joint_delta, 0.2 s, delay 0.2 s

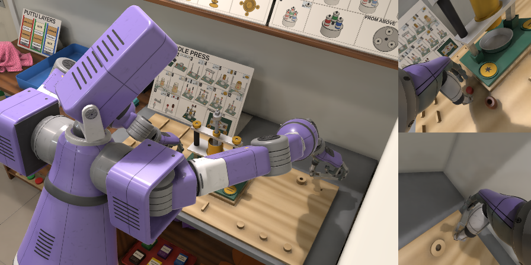R joints 106 36 -121 44 71 -57 90, 642 -450 78, 0 0 -100, 43 -90 0, 71, tips 16 4 125, 24 85 126, 5 96 125, -10 40 61. L joints 104 36 -118 117 27 -59 92, 448 57 49, 0 -1 -100, -96 28 0, 45, tips 15 -17 124, 24 -76 125, 6 -77 125, -10 -40 66. Torso joints 473. Base. Camera -414 -585 1100, 65 39 -65, 52 -85 1

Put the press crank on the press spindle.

R662547481739497309639485t500516499i499499500m501485499r500501496 L500500500500500500500499t501501500i500500500r500500500 B500500500
